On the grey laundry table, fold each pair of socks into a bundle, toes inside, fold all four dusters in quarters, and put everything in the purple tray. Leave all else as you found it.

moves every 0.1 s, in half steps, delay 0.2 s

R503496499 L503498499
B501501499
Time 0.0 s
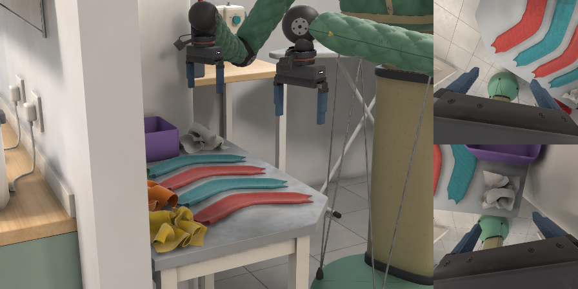C517 R490600707500600500428500569110e522588821 L549596601500600500427500569110e672562584

B505505496
B510510492
B515515488
R502498497 B520520484
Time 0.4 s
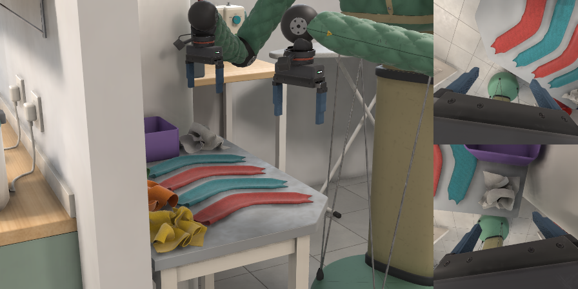C517 R490600707500600500428500569110e522588820 L548595600500600500428500570110e671562583

B524525480
B528529477
B532532474
L504496502 B535534472
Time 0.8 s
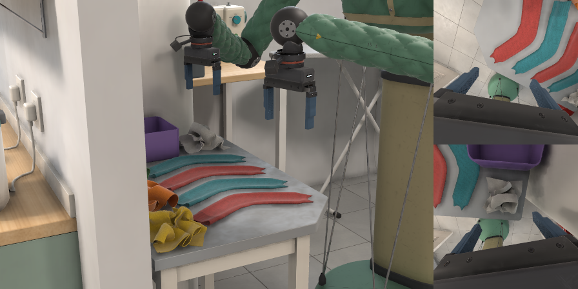C517 R489600702500600500431500572110e526588814 L542596593500600500431500572110e664562570

B537536470
B539539468
B540539468
B540539468
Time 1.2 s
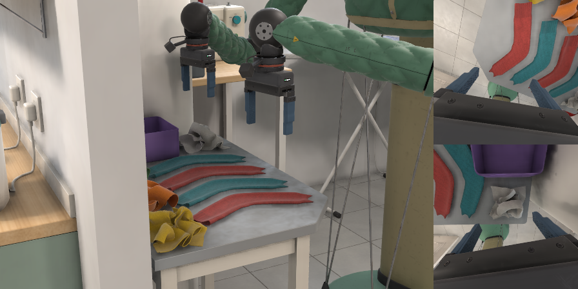C517 R485600694500600500438500579110e532588804 L528596580500600500438500579110e649562549

B540539468
B538538470
B536536471
B533533473
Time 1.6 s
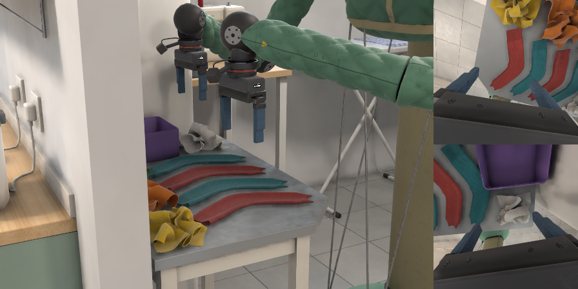C517 R481600685500600500446500584110e538588791 L512596568500600500446500584110e630562526

B530529476
B526526479
B522522482
B517518486
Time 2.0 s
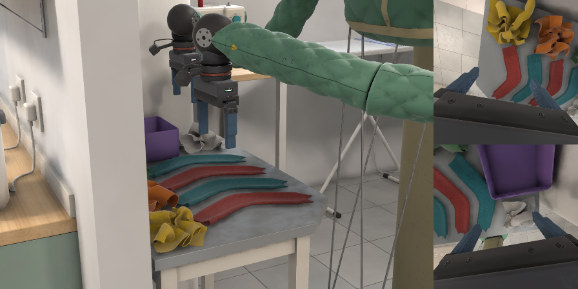C517 R477600679500600500452500588110e542588779 L501596560500600500452500588110e613562507

B512513490
B507507494
hold
hold
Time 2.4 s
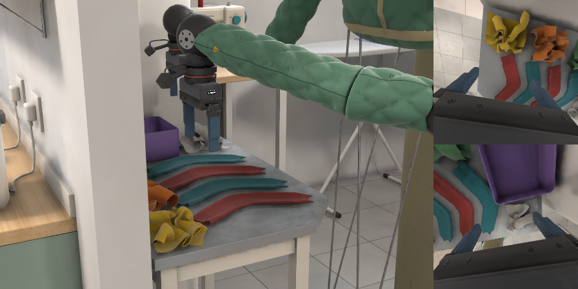C517 R475600675500600500456500590110e544588773 L493596555500600500456500590110e603562498

hold
hold
hold
hold
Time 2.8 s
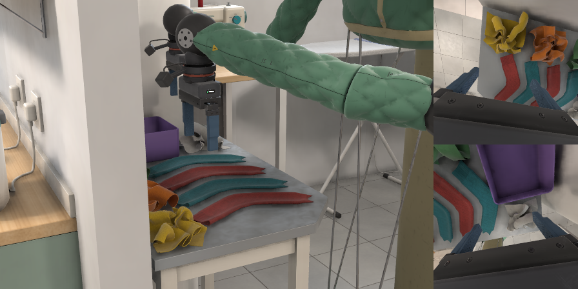C517 R475600676500600500456500590110e544588772 L492595556500600500456500590110e602562497

hold
hold
hold
R522504484500506500492e483490505 L495506524500492500492
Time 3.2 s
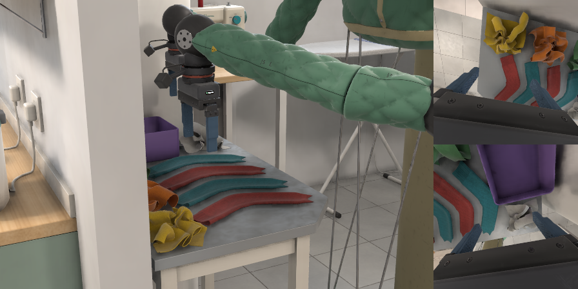C517 R474600676500600500456500590110e544588772 L492596556500600500456500590110e602562497

R541512468500512500484e471478514 L488514549500486500484
R553516458500516500500e462470519 L482520568500484500500
R561518449500516500489e454466515 L479522575500484500492
R570522445500516500500e451466508 L475526583500482502500
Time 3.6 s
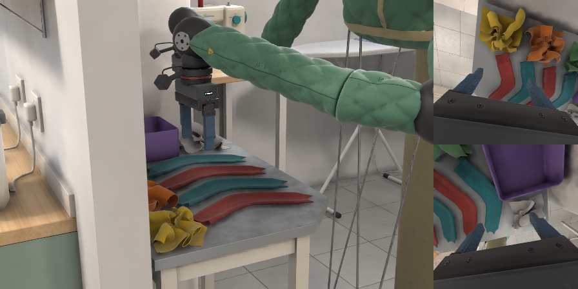C517 R480602671500600500462500592094e542585774 L490598563500600500450500587094e599565501

R576524440498516500492e449472498 L474528587500482502492
R576526440498516500500e452482486 L476530589500484500500
R573528441500516500492e478510467 L476532589500484500492
R562528447500514500500e509536455 L478532579500482502500
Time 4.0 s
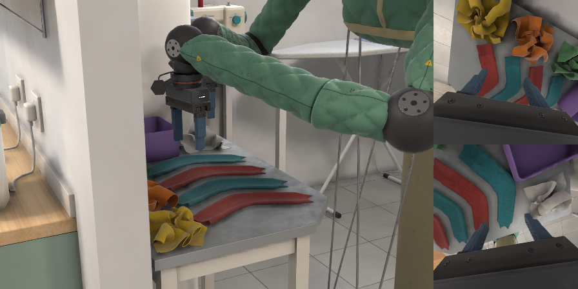C517 R495608659500600500473500596078e533578777 L484604581500600500440500580078e590572513

R555530452498514500494e524546454 L482536570500482502494
R546534456498514500500e525542458 L485540562502486502500
R538538463500512500494 L486544556502488502494
R533544466500512500500 L486550550500488500500
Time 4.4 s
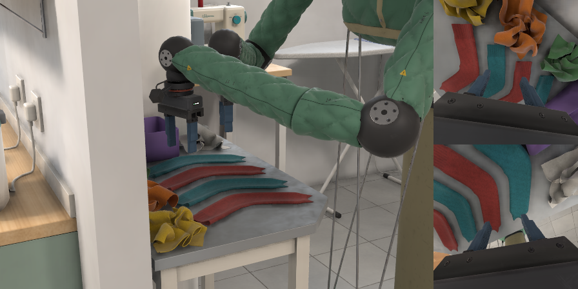C517 R507615649500600500484500599064e533583770 L479613598500600500430501571064e583579527

R531550468500512500494 L488556551500488500494
R528550471500512500500 L487556544500488502500
R524544474500512502494 L490550539500490502494
R521536478500512502500 L494540531500490500500
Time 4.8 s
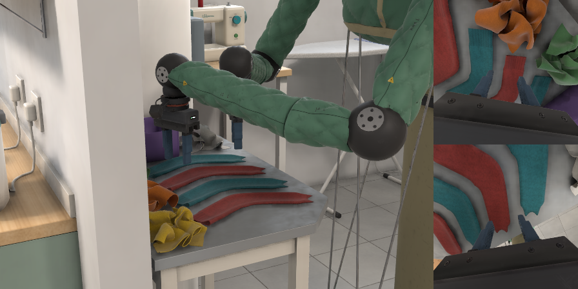C517 R513625642500600500493500600052e539591763 L476624609500600500424500565052e580584538

R518528483500510500500 L495532524500488500500
R510514490 L497516514
hold
R502498500 L502496498
